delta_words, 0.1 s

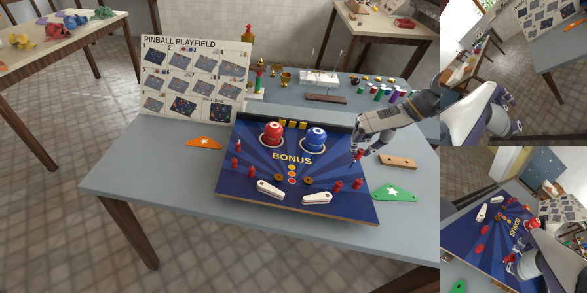R 378 416 411, 0 100 0, -98 0 22, 4, tips 16 33 124, 16 59 125, 7 45 63, -10 42 56, -22 41 51. L -505 322 142, 0 100 0, 12 0 -99, 18, tips 15 -24 124, 15 -70 125, 6 -44 74, -10 -40 66, -21 -39 59. Base. Head -13 44. Camera 1329, 0 70 72, 100 0 0

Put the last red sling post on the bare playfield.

R left 1 down 2 tipaway 1 tipleft 1 close 4t502513496i502487495m500500500r500500500l500500500 L right 0 close 1t500500500i499500500m500500500r500500500l501500499
